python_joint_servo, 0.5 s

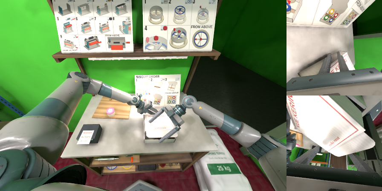R joints 59 26 -72 100 -71 75 -65, 444 48 968, -51 58 -64, -76 -65 3, 126. L joints 82 38 -122 95 132 -8 32, 645 70 868, 26 -72 -64, 21 -61 77, 26. Torso joints 787. Base. Camera 137 27 1519, 71 23 -66, 31 -95 0
right.servo_j([1.035, 0.458, -1.259, 1.750, -1.243, 1.311, -1.132])
right.gripper.move(0.126)
left.servo_j([1.438, 0.659, -2.125, 1.654, 2.302, -0.135, 0.551])
left.gripper.move(0.026)
torso.move(0.787)
base.move(0.000, 0.000, 0.000)

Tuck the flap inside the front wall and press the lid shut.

right.servo_j([0.972, 0.545, -1.276, 1.908, -1.528, 1.101, -1.094])
right.gripper.move(0.125)
left.servo_j([1.438, 0.657, -2.128, 1.656, 2.302, -0.133, 0.554])
